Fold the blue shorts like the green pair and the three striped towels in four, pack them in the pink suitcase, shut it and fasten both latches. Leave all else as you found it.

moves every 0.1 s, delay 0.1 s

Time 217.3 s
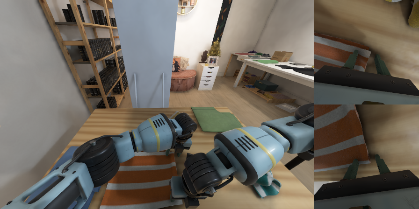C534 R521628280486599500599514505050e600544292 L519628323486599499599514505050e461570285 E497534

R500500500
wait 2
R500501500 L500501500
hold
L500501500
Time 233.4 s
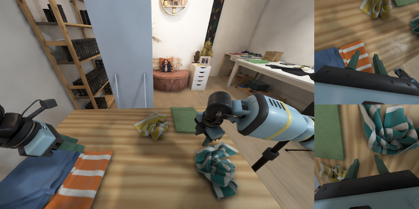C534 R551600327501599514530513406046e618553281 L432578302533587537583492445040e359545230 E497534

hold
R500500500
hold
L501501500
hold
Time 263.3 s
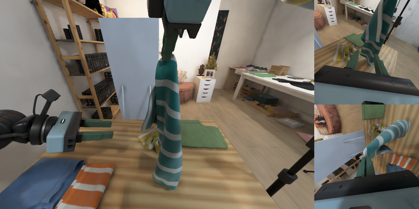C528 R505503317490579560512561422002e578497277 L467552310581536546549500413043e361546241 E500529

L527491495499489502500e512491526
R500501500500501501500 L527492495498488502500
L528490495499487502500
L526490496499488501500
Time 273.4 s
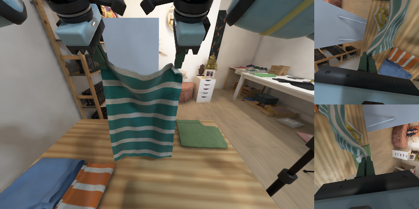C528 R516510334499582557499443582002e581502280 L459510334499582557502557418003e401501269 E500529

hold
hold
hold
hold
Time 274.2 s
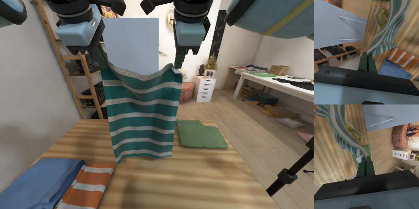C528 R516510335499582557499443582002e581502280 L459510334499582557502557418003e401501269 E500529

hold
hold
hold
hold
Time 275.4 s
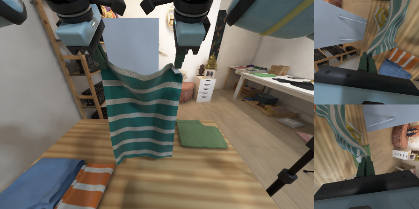C528 R516510334499582557499443582002e581502280 L459510334499582557502557418003e401501269 E500529

hold
hold
hold
hold
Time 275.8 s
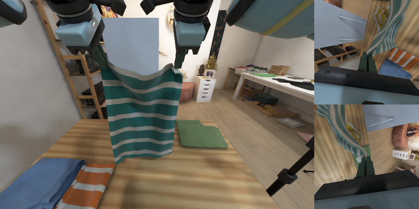C528 R516510334499582557499443582002e581502280 L459510334499582557502557418003e401501269 E500529

hold
hold
hold
hold
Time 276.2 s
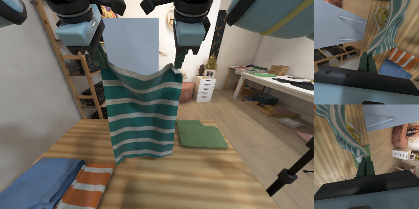C528 R516510334499582557499443582002e581502280 L459510334499582557502557418003e401501269 E500529

hold
hold
hold
hold
hold
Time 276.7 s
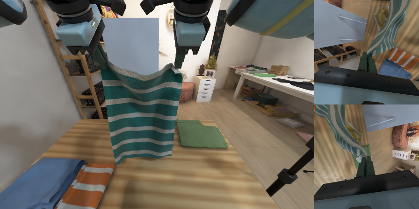C528 R516510334499582557499443582002e581502280 L459510334499582557502557418003e401501269 E500529

hold
hold
hold
R503505500 L498504501
R506509501 L496509501
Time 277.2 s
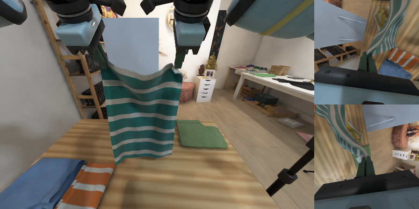C528 R516510334499582557499443582002e582502280 L459510334499582557502557418003e401502269 E500529

R508511502 L494512502
R507511501 L495512501500501500500
R504513496499500500500 L497513496499501500500
R501514490498500500500 L499513490
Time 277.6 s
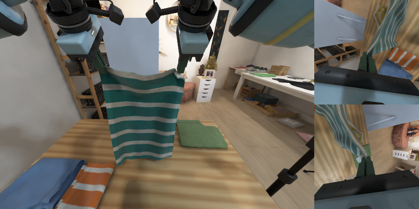C528 R519514335499582557499443582002e585504281 L457515334499582557501557418003e398504269 E500529

R500515487497500500500 L500514487498500500500
R501515485497500500500 L500515485497500500500
R500518480496500500500e508503499 L499518480496500500500
R500520474495499500500e509503498 L500521475494500500500e490503495
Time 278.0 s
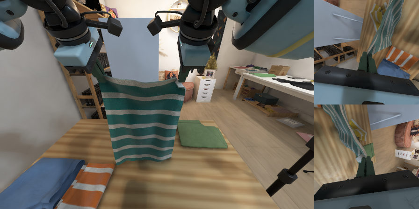C528 R519522329499584554499446584002e589507281 L457522328499584555501555416003e393507268 E500529

R500521471494500499500 L500522471494500500500e490503494
R500521471493500500500 L500521470494500500500e490504495
R500521472492500500500 L499520472492500500500e492505497
R500520474491500500500e506501498 L500519474491501500500e494505498
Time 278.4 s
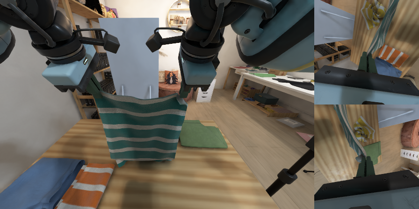C528 R519530319499588548499452588002e592509281 L457530318499587549502549413003e390508266 E500529

R500519475491500500500e506496495 L500519475491501500500e495505498
R500518474491500500500e506498496 L500518475491500500500
R501518474491500500500 L500518474491500500500
R501519474491500500500 L500519474491500500500
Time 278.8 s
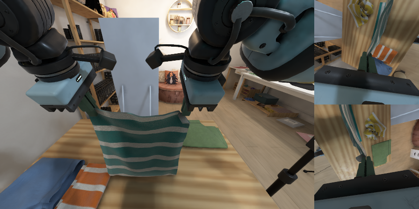C528 R519538307499593537499463593002e594508280 L457538306500593537501537407003e387510265 E500529

R500519474491500500500 L499519475491500500500
R499518474491499500500 L500519475491500500500
R500518475491499500500 L500518474491500500500
R501517477492500500500 L500517476491500500500
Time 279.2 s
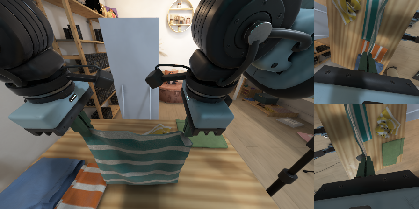C528 R519546296499597525498475597002e595511281 L457546295500597526501526403003e385513265 E500529

R501511485495500500500 L500511485
hold
R499500500499500500500
hold
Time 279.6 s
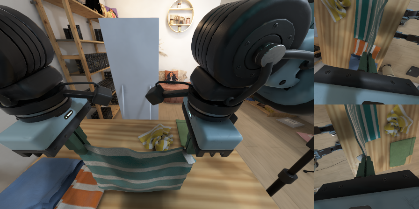C528 R520550290499598518498482598002e596513282 L457551289500598518501518402003e384515265 E500529

R500500500
hold
hold
hold
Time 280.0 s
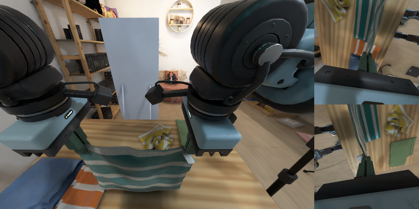C528 R520550290499598517498483598002e596513282 L457551289500598518501518402003e384515265 E500529

hold
hold
hold
hold
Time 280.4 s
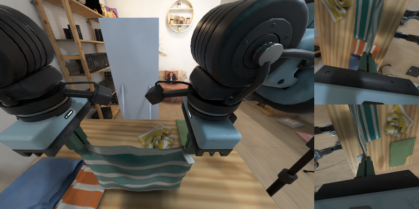C528 R520550290499598517498483598002e596513282 L457551289500598518501518402003e384515265 E500529

hold
hold
hold
hold
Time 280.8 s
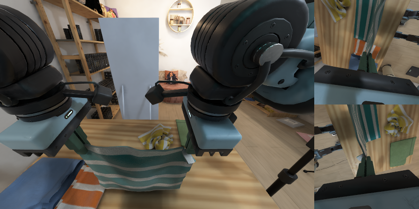C528 R520550290499598517498483598002e596513282 L457551289500598518501518402003e384515265 E500529

hold
hold
hold
hold
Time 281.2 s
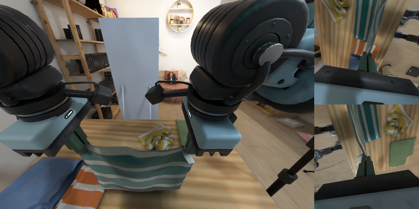C528 R520550290499598517498483598002e596513282 L457551289500598518501518402003e384515265 E500529

hold
hold
hold
hold
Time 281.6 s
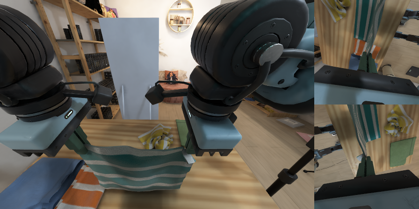C528 R520550290499598517498483598002e596513282 L457551289500598518501518402003e384515265 E500529

hold
hold
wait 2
R499511490495501500500 L499511489495500500500e497501498
R499522480491501500500 L498522478491500500500
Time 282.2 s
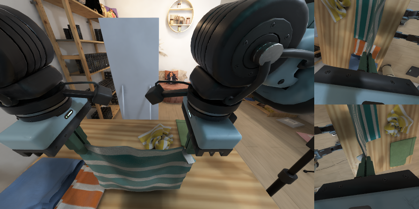C528 R520551289499599517498483599002e596513282 L457551288500598517501517402003e384515265 E500529

R499526476489500500500 L497526474489500500500
R499526477489499500500e500512505 L497526474489500500500
R499526476489500500500 L498526474489500500500
R499526476489500500500 L498526474489500500500
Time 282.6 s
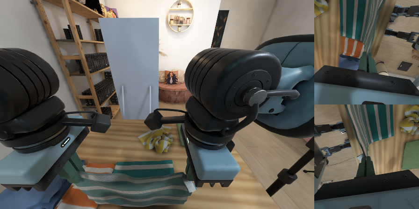C528 R519564278500600500498500600002e596520284 L456564276500600500501500400003e381520265 E500529

R499526476489500500500 L498526474489500500500
R498524480490500500500 L498524478489500500500
R498518493492500500500 L498519491492500500500
R499512508495500500500 L498513507495500500500
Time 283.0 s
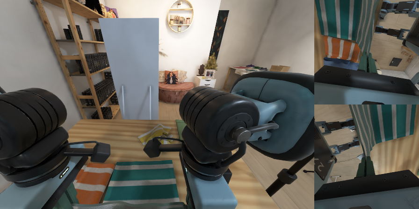C528 R519573271500599487499513599002e596525287 L456573268500599487501487401003e380525266 E500529

R499509517497500500500 L499509515497500500500
R499511519498500500500 L499510517498500500500e502504503
R499516521498500500500 L499516520499500500500
R499521524 L499521524499500500500
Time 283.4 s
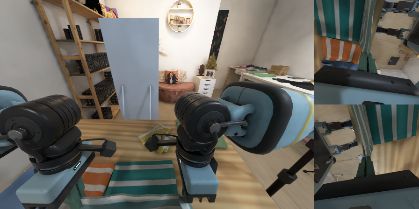C528 R518578278500598482499518598002e595531288 L455578274500599483501483401003e380528267 E500529

R498524526499500500500 L499524526
R498525527e498512503 L499525526499500500500
R499525526499500500500 L499525526499500500500
R499525526 L499525526499500500500
